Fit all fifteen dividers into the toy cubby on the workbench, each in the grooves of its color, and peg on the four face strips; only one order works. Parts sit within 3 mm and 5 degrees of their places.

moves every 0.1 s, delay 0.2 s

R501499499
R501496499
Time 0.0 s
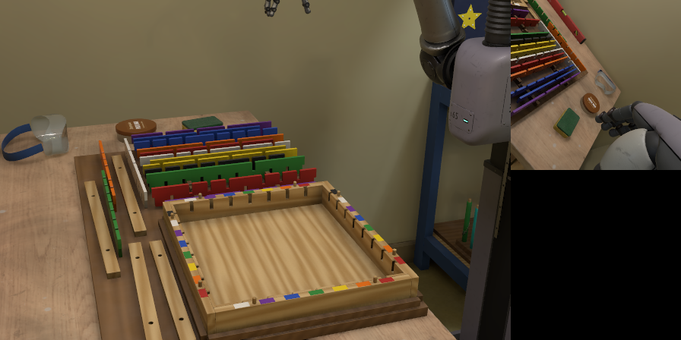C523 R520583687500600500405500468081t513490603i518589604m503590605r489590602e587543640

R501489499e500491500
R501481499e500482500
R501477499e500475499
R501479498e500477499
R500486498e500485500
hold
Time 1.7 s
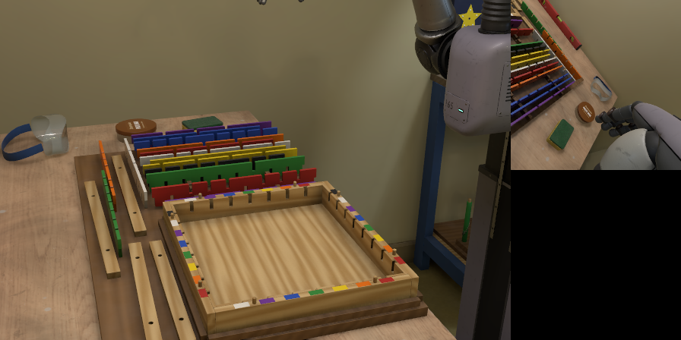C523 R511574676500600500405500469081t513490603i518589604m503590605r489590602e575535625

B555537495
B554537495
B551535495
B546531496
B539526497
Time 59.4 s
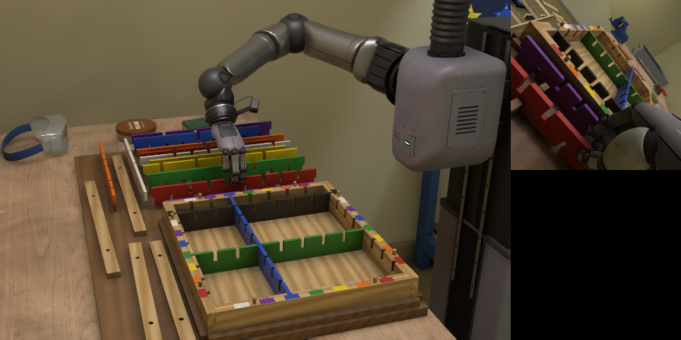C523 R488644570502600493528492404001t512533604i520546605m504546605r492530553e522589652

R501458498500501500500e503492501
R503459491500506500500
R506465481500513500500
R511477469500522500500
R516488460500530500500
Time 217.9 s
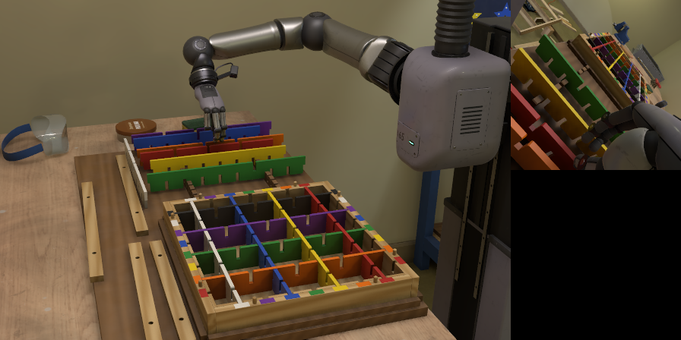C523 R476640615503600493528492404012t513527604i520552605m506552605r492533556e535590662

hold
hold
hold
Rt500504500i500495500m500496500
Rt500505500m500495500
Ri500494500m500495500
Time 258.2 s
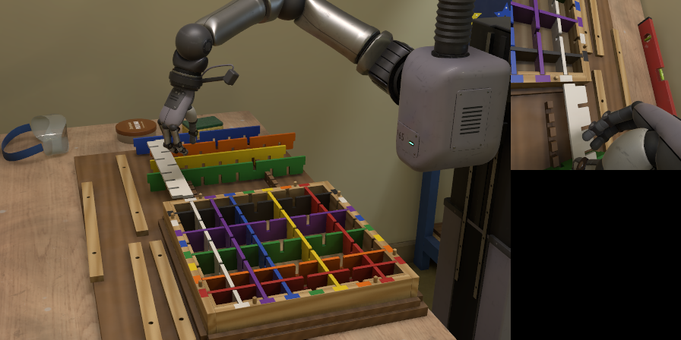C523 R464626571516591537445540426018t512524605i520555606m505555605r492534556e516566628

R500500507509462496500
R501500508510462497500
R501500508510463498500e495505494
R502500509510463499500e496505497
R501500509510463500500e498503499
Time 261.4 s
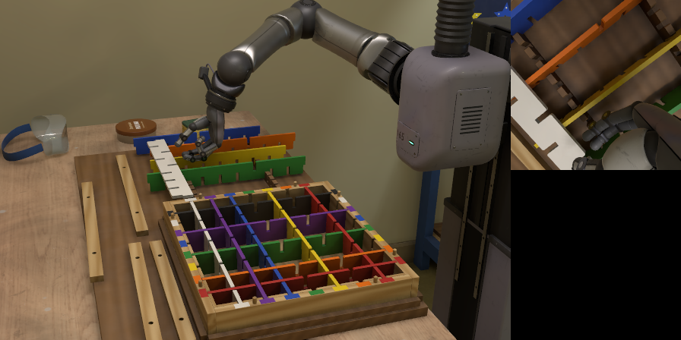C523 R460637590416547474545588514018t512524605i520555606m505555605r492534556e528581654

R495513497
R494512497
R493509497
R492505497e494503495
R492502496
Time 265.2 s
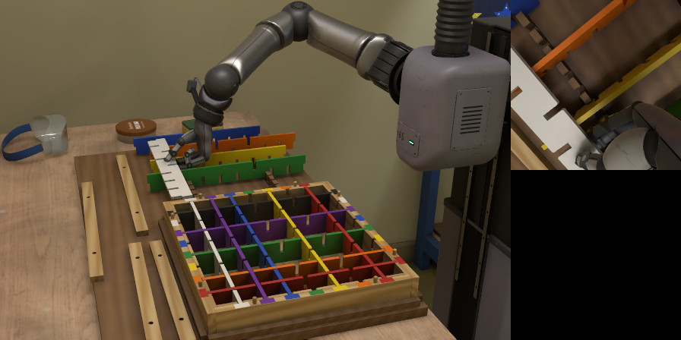C523 R454643589416547474545588514003t512530605i521545606m506546605r492534549e523581650

R501480500
R501479499500500499500i498496498r499501499
R500478499501500497500
R499479499503500490500
R498481499506500483500
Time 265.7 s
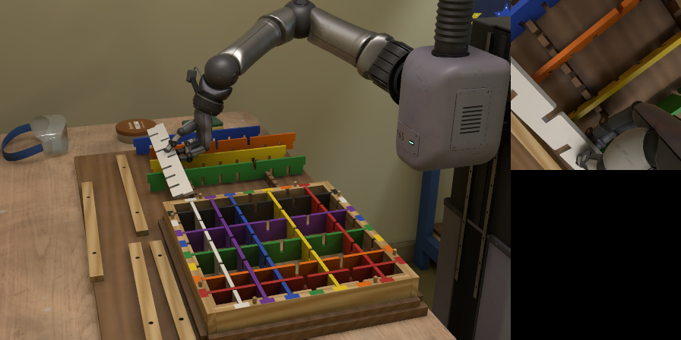C523 R454636589416548474546588514002t512531604i520544605m506546605r491536547e525579651

R498484498509500475500e482486471
R498487498510500470500e477488462
R498488497510500467500e473492454
R497488497510500466500
R497488497511500466500
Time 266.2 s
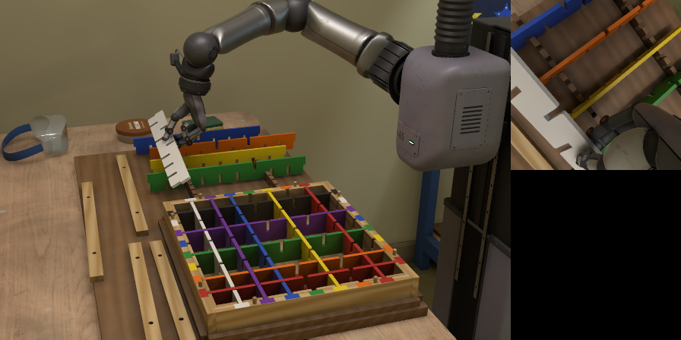C523 R454630589435573481570568522002t512531604i519545605m506546605r491536547e517574638

R497489497511500466500
R497490497510500469500
R499493497508501474500e483517437
R500494498506501482500e492510449
Re498502467
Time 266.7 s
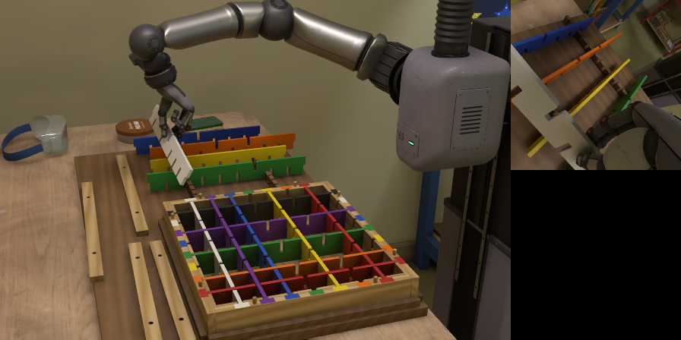C523 R453627589478597493593523529002t512531604i519545605m506546605r491536547e506577612

hold
hold
hold
R501499500
hold
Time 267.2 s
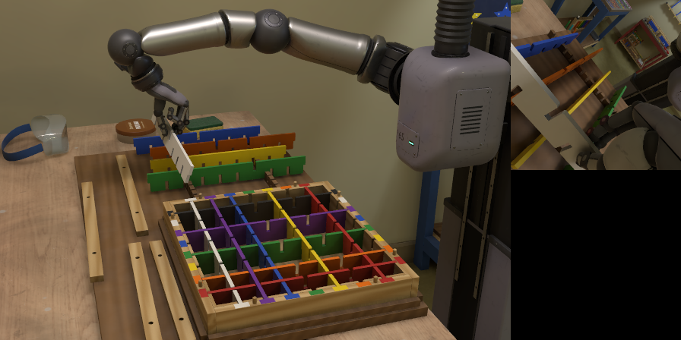C523 R454626588490599497595511529002t512531604i519545605m506546605r491536547e506577604

hold
hold
hold
R502498499t502512496i500496499m499495497
hold
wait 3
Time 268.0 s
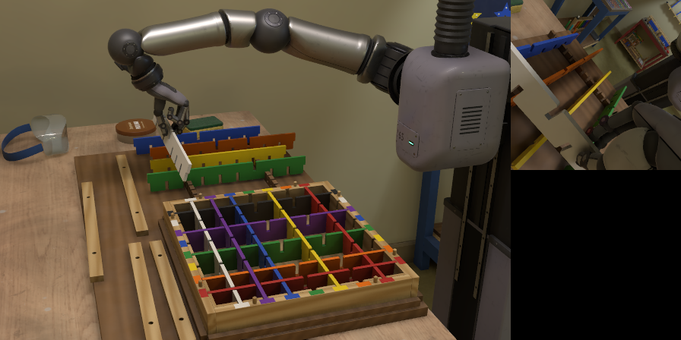C523 R454626589490599497595511529002t512531604i520545605m505545605r491536547e506577604

Rt502517493i498493497m500493496
Rt503519492i498492497m499491496
Rt503520492
hold
hold
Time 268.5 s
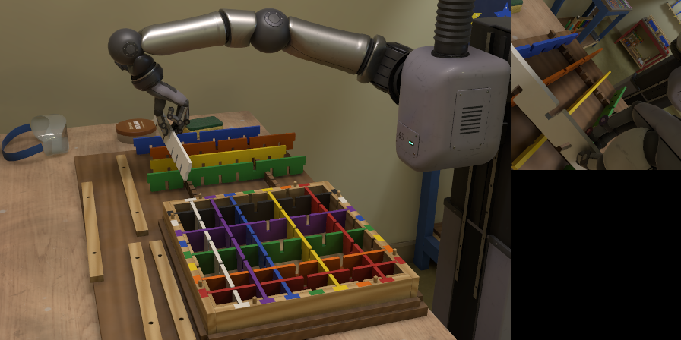C523 R454626589490599497595511529001t512532604i521545605m505545605r491536547e506577604

Ri497491496r500499502
Rt502519492m501491495
Rr500498502
hold
Ri498492497r501498501
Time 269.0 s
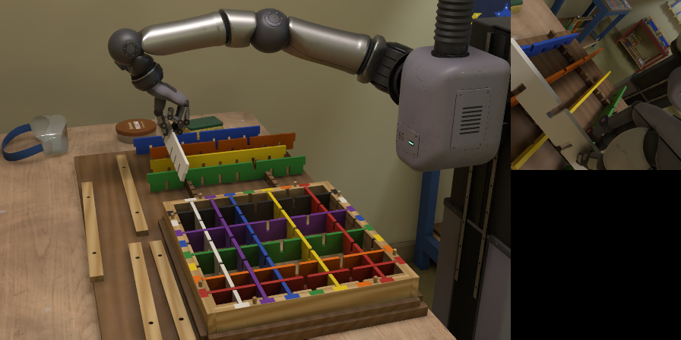C523 R454626589490599497595511529001t512532604i520545605m505545605r491535549e506577604

Rr501498501
hold
hold
hold
R507499497500506499500
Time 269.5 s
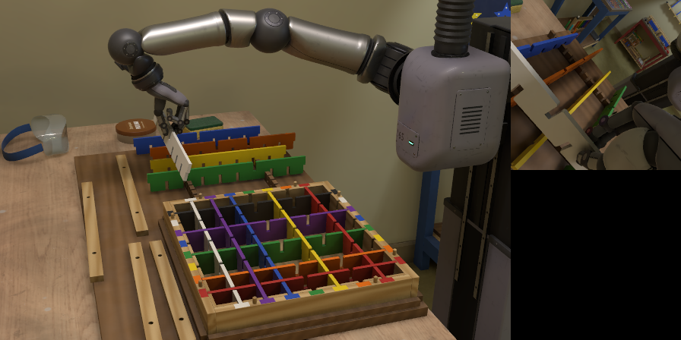C523 R454626589490599497595511529001t512532604i521545605m506545605r492532550e506577604

R512499495500512498500
R520498492500522496500
R526498489499529495500
R531498487499534494500
R533498486498537494500
R534498486497538494500
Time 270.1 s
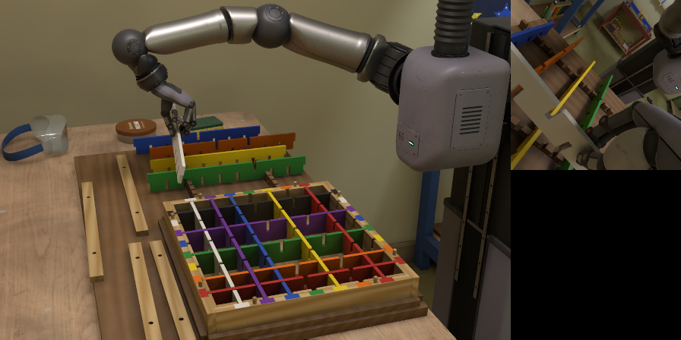C523 R460626586493600499600507503001t512532604i521545605m506545605r492532550e507574612

R534499486496539494500
R535499486496538494500
R535499486495538494500e522494548
R534498486495538495500e526497549
R534498486494539496500
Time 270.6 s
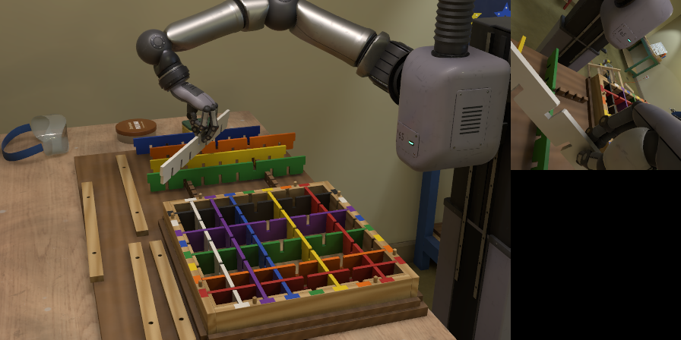C523 R474626580500600496587498450001t512532604i521545605m506545605r492532550e515569630

R534499486494539497500
R534500486493538498500
R532507488494534498500
R528515489494529499500
R519522492496520499500
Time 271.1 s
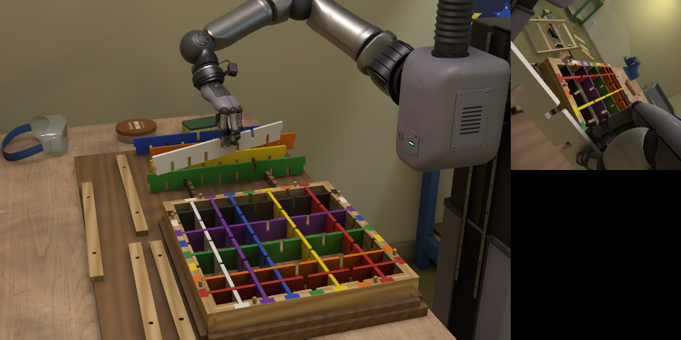C523 R488626574500599487546488412001t513532604i521545605m506545605r492532550e528569649

R510524495
R504518497499504500500
hold
hold
hold
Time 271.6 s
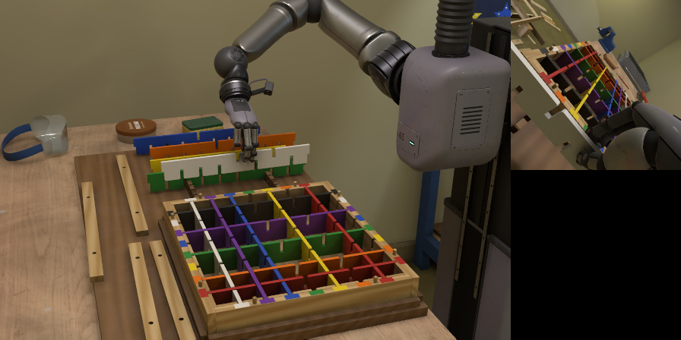C523 R494634571498598483525484405001t513532604i521545605m506545605r492532550e532572654

hold
hold
hold
R499500499
hold
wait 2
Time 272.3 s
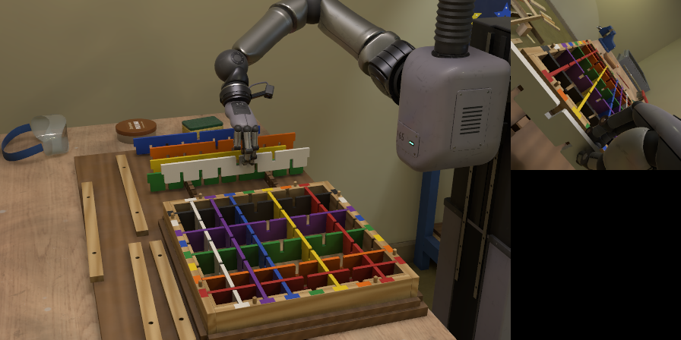C523 R494635571498598483525484405001t513532604i521545605m506545605r492532550e532572654

hold
R501506499501500500500
R501513499
R501518499
R500519499
R500515499
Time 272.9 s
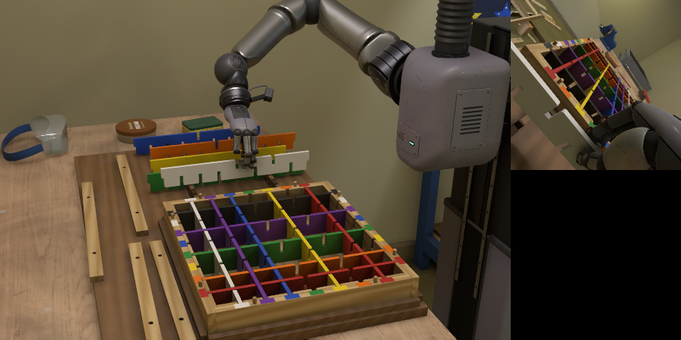C523 R494638571498599483525484404001t513532604i521545605m506545605r492532550e530573653

R500510499
R501507499
R501506499
R501505499
hold
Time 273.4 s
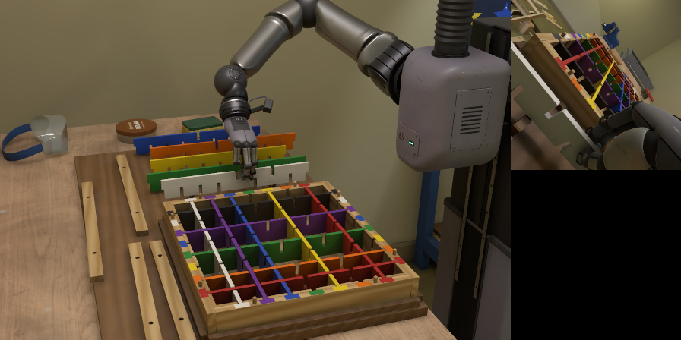C523 R493643571498599483525484404001t513532604i521545605m506545605r492532550e529575653

hold
hold
R501501499
R501504499
R501506500
R500505500
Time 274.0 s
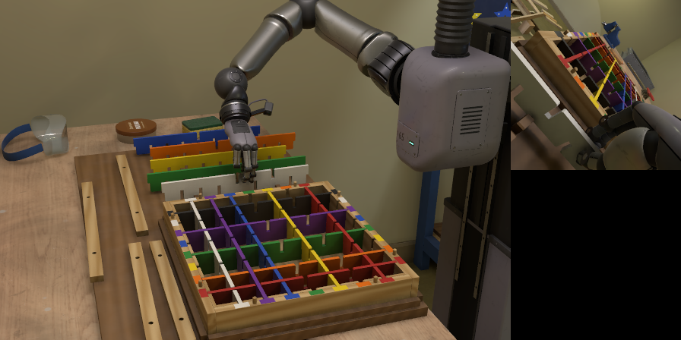C523 R494645571498599483525484404001t513532604i521545605m506545605r492532550e528575652

R500503500
hold
R501500499
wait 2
Rt501510497i499496499m499495498r500499501
Rt499500500i500499500m500499500r500500499
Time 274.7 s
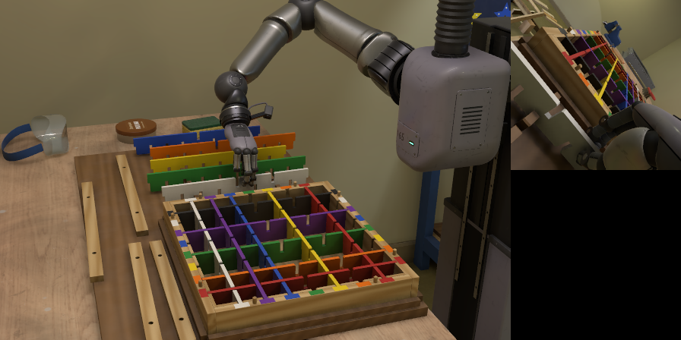C523 R493646571498599483525484404001t513532604i521545605m506545605r492532550e528576652

Rt500499500i500501500m500501500r500501500
Rt500498500i500503500m500503500r500501500
Rt500497499i500504499m500504499
Ri500504500m500504500
Rt500499500i500505500m500503500r500500501
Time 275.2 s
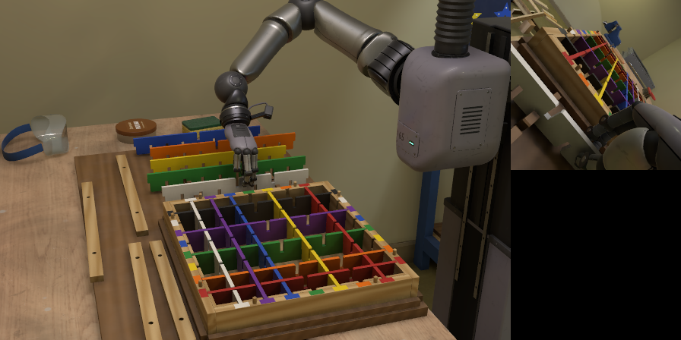C523 R493646571498599483525484404007t512529605i521547606m506548605r492533550e528576652

Ri499503500r500500503
Rr500501504
Rm499501500
R500495499502499500500r500501502
R500486499504498498500
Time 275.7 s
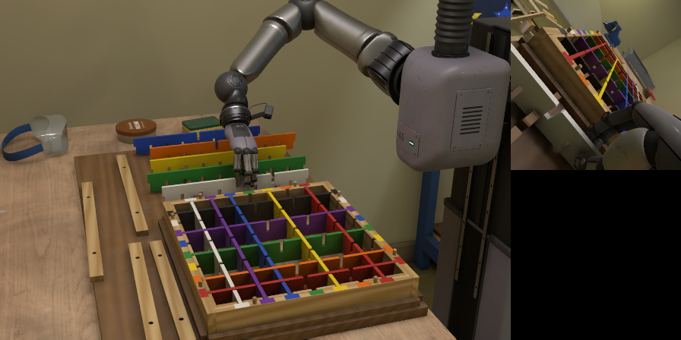C523 R493646571498599483525484404011t512527604i520552605m506551605r492533554e528576652

R499478498507498497500r500500501
R499475498508497496500
R500479498
R500487499504498498500
hold
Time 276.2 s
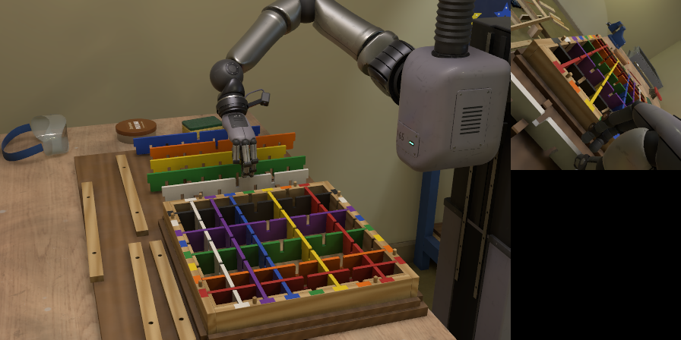C523 R493639571502600491528491404012t512527605i520552605m505552605r492533555e527570649

hold
R501499499500500500500
hold
R501501499
R500508500
R500516500
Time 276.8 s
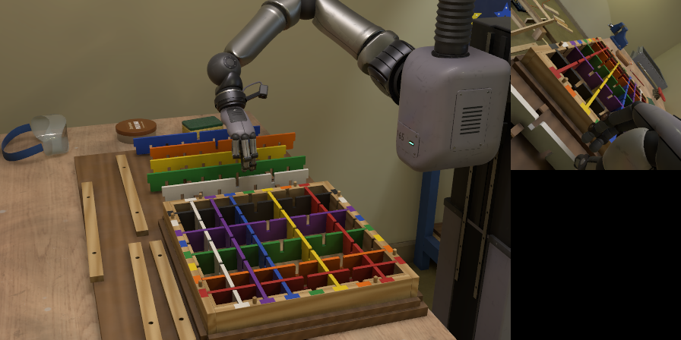C523 R493637571503600493528492404012t512527605i520552605m505552605r492533555e527569648

R500519499
R501517499
R501511499
hold
hold
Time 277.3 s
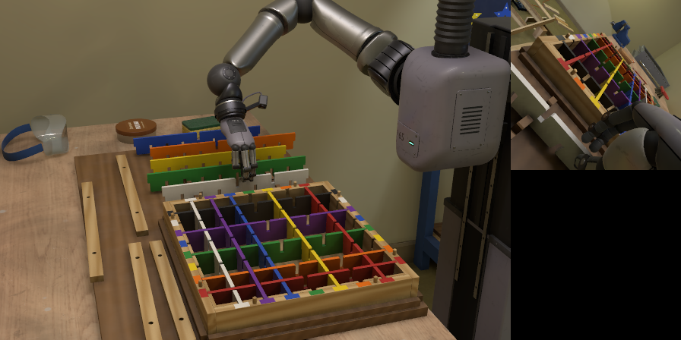C523 R493644571503600493528492404012t512527605i520552605m505552605r492533555e525571647

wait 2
Rt500505500i500495500m500496500
hold
Rt500505500i500495500m500495500
Rt500505500i500495500m500495500
Rt500500499i500499500m500495500
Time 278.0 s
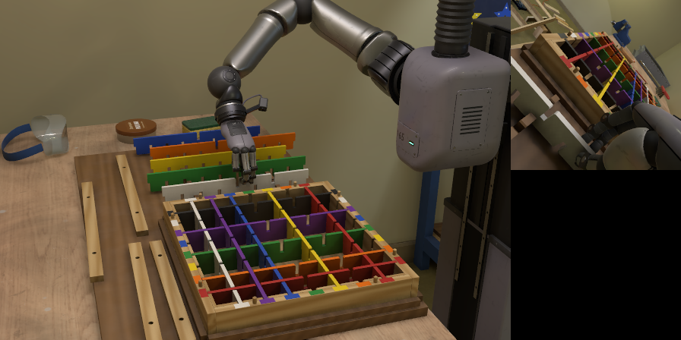C523 R493644571503600493528492404005t512531605i520548606m505549605r492533555e525571647

Rt501506498i499497499m500499499
Rt502514495i498494497m500496497r500501498
Rt502521491i498491496m499493495r500500497
Rt502521491
Ri498490496m499491496r500500498
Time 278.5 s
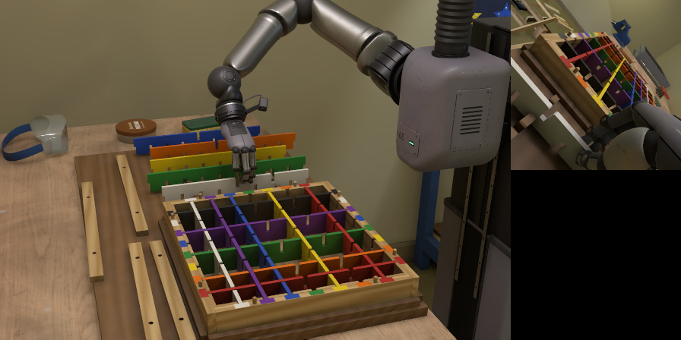C523 R493644571503600493528492404002t513532604i520546605m505547605r492534554e525571647

Rt502519492r500500498
Rr500500498
Rm500491495r500500498
hold
Rr500498501
Rr500498501
Rr500498501
Rr500498501
hold
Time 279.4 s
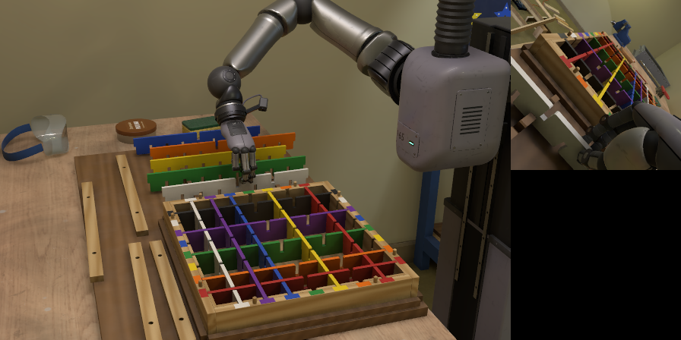C523 R493644571503600493528492404001t512533604i520546605m505546605r492530552e525571647

Rr500498501
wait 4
R501487499
R501474499
R501460499
R502455496
R507459481
R513468462
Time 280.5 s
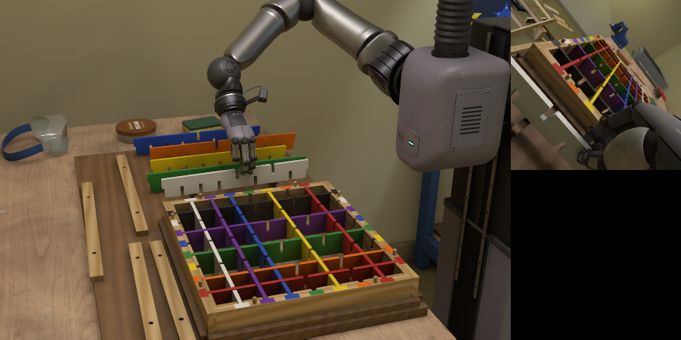C523 R493636571503600493528492404001t512533604i520546605m505546605r492529552e528567648

R519481443
R523491432
R525499428
R524503431
R519509446
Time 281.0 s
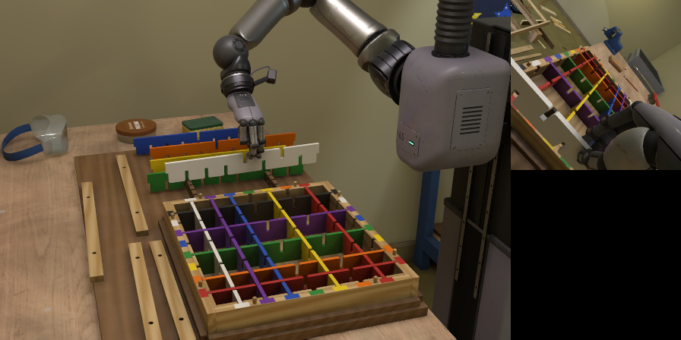C523 R499625552503600493528493404001t512533604i520546605m505547605r492529552e524558634

R514514462
R508513480
hold
hold
hold
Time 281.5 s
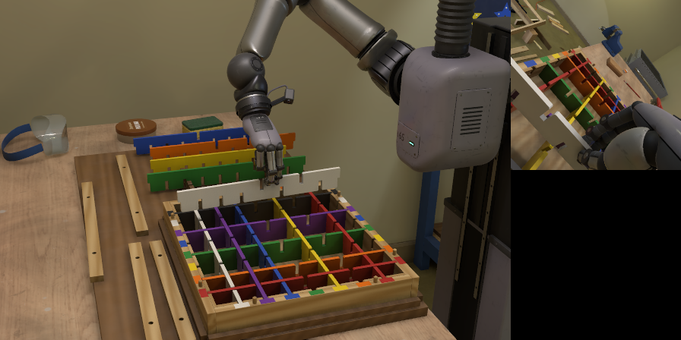C523 R505629534503600493528493404001t512533604i520546605m505546605r492529552e519556621

hold
R500503499499501501500
R500507499499502502500
R500511499
R501512499
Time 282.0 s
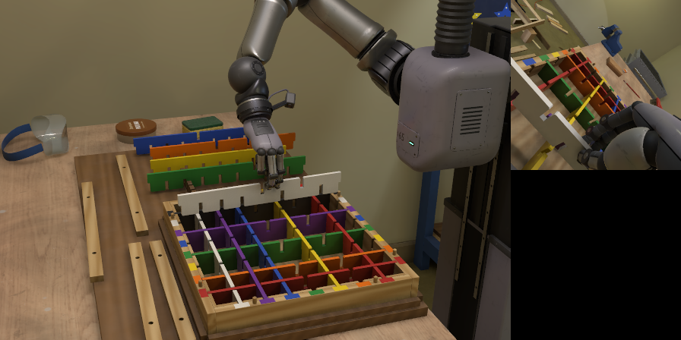C523 R505631534502600492527492404001t512533604i520546605m505546605r492529552e519557621

R501513499500501500500
R501513499
R501509500
hold
R501501499
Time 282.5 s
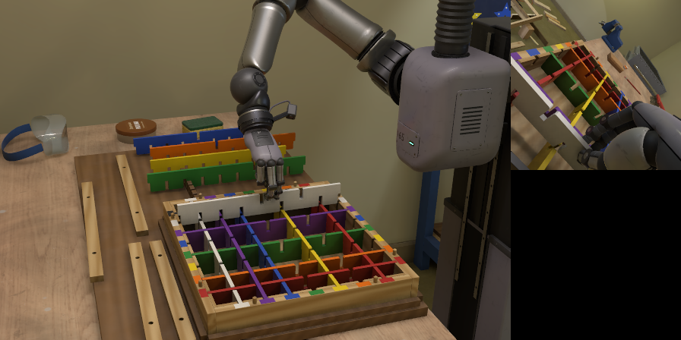C523 R505636534501600492526492404001t512533604i520546605m505546605r492529552e517559620

R501500499
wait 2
R501502500501500500500
R501505501
R500507501
R500508501
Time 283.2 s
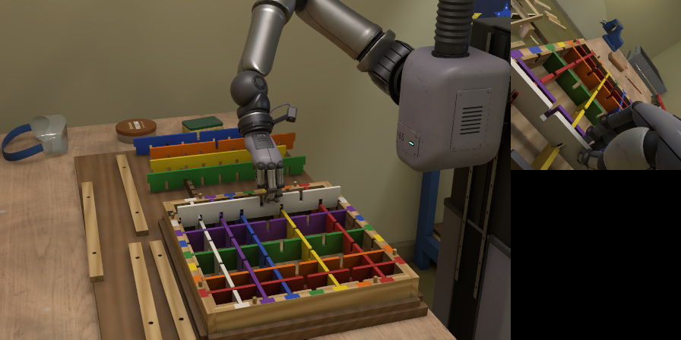C523 R505637534501600492526492404001t512533604i520546605m505546605r492529552e517559620

R501507500
R502505499
R503503498
R503502497
R501502497
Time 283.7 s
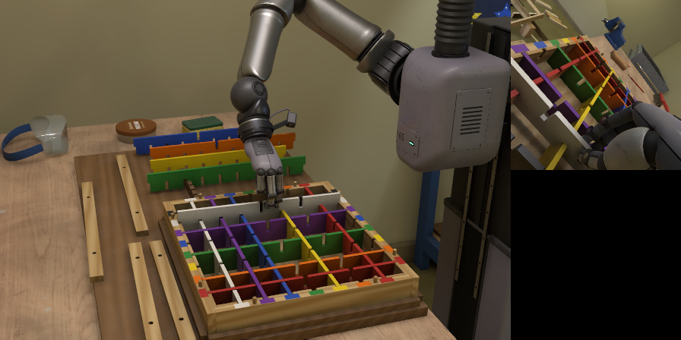C523 R505640534501600492526492404001t512533604i520546605m505546605r492529552e516560619

R500501497
R499500498500499501500
R499500499
R499500500
hold
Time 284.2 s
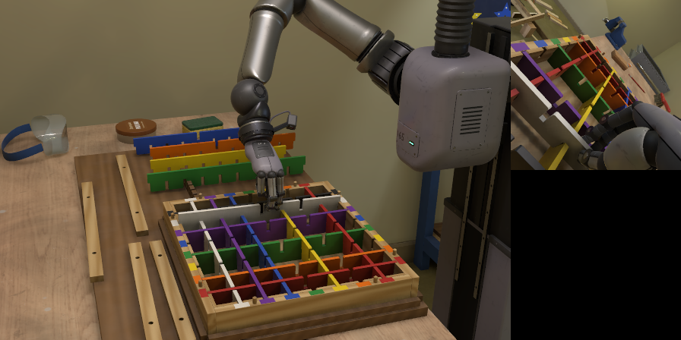C523 R505641534501600493527493404001t512533604i520546605m505546605r492529552e515560618

hold
hold
R501498498500501499500
R502497497501501498500
R503498497
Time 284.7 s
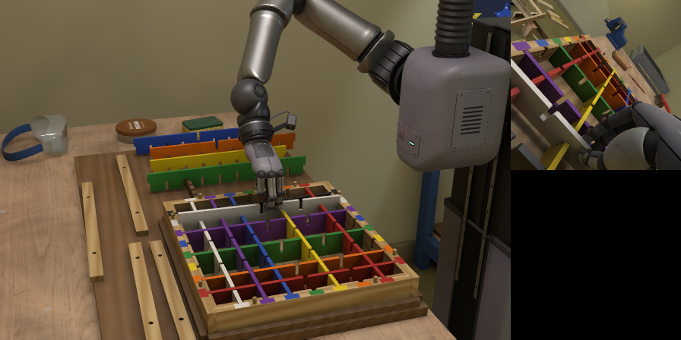C523 R505641534501600492527493404001t512533604i520546605m505546605r492529552e515560619

R504500499
R503501500500499501500
R503501502499499502500
R501501502499500501500
R500500501500500500500
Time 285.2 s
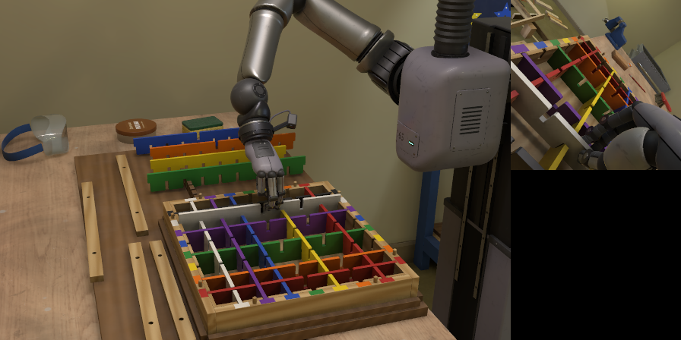C523 R505641534501600493527493404001t512533604i520546605m505546605r492529552e516560618

R499500499
R499499498501500499500
hold
R500499498
hold
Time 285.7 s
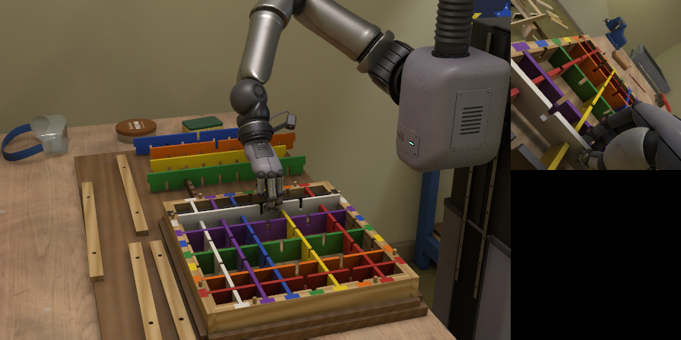C523 R505641534502600493526493404001t512533604i520546605m505546605r492529552e515560618

hold
R501501499
R501503500499500501500
R501505500
R501506500
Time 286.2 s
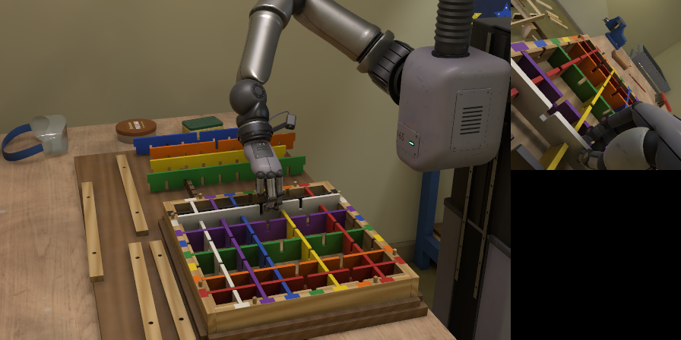C523 R505641534502600493526493404001t512533604i520546605m505546605r492529552e515561618

R501506500500500501500
R501507500
R501506499
R500505499
R501503499
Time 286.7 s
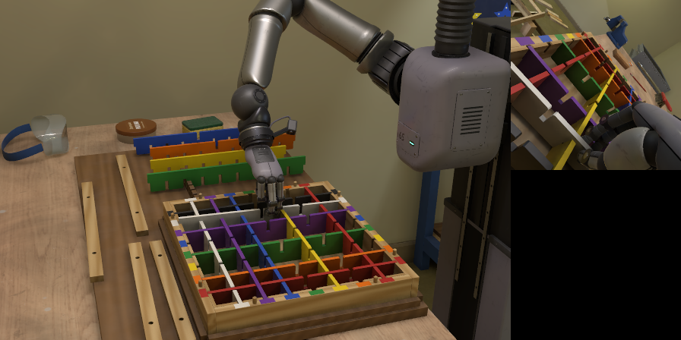C523 R505644534501600492526492404001t512533604i520546605m505546605r492529552e514562618

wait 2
Rt502516494i498492497m500493496r500500501
Rt501506498i499497499m500497499
Rt500499500i500501500m500501500r500500499
Rt500498500i500502500m500502500r500500499
Rt500497500i500503500m500503500
Rt500497500i500504500m500504500
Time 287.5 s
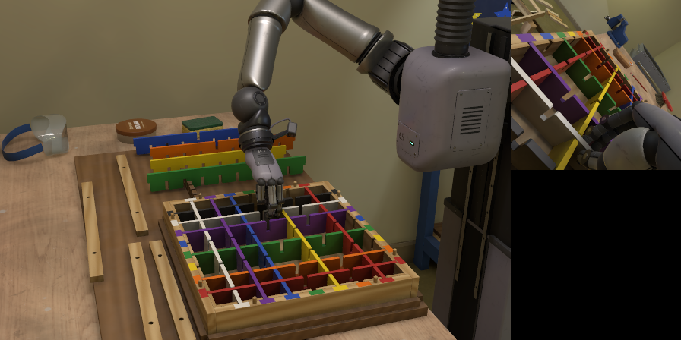C523 R505645534501600492526492404003t512531605i520547606m505548605r492529552e514562618

Ri500503500m500503500
Rt500498500i500502500m500501500r500502502
Rr500503502
Rt501499500r500503502
R500498499r500502502
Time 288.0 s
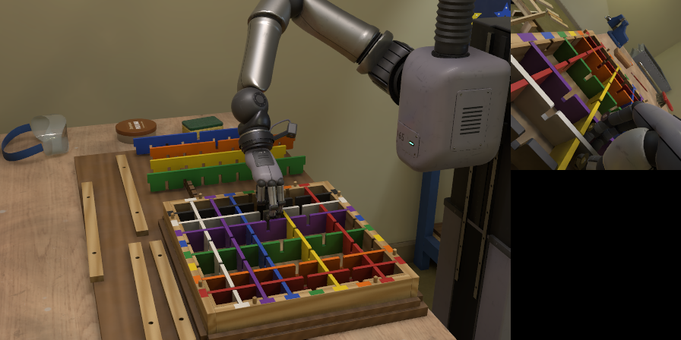C523 R505645534501600492526492404011t512528605i520551605m505551605r492530553e514562618

R500488500m500501500r500502501
R500476502
R495470515
R489471532
R481480551
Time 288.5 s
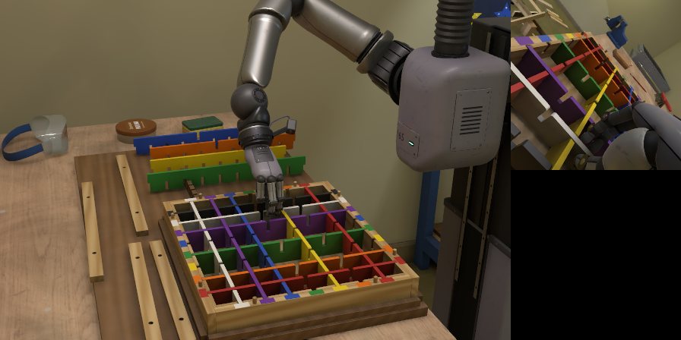C523 R505640534501600492526492404012t513527605i520551605m505552605r492534555e516560620

R476489564500499499500
R474496570
R473499571
R473500571
R473500572
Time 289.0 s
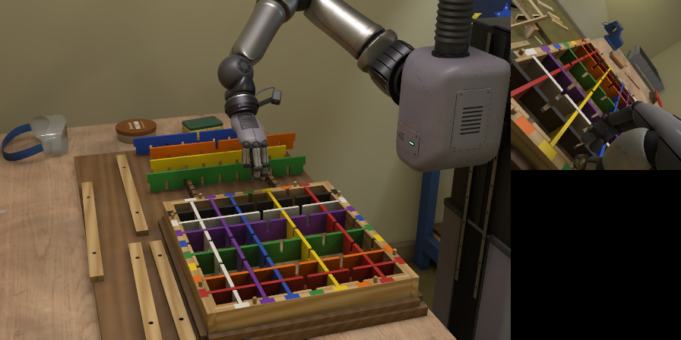C523 R496634558501600492527492404012t513527605i520551605m505552605r492534555e525564642

R473500572
R472501573
R472501572
R472500572501499499500
R473500571
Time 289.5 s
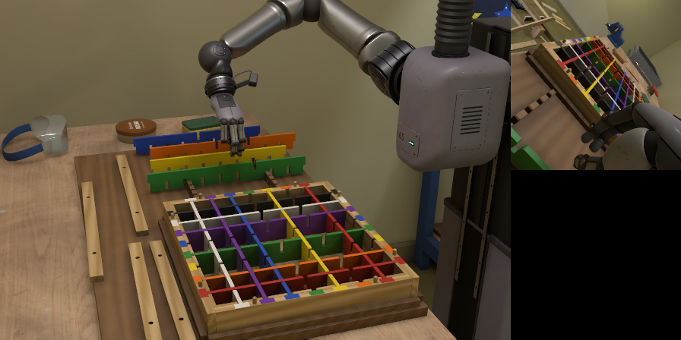C523 R485634589501600491527491404012t513527605i520551605m505552605r492534555e533574656

R474502568
R479506555
R485511540
R491510522
hold
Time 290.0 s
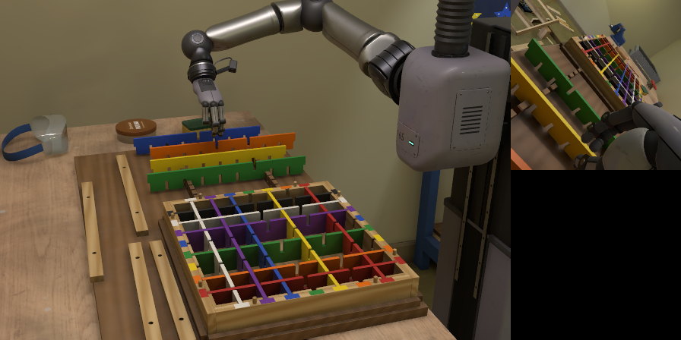C523 R475635616502600491528491404012t513527605i520551605m505552605r492534555e534579658

hold
hold
hold
R509492502
R517488505
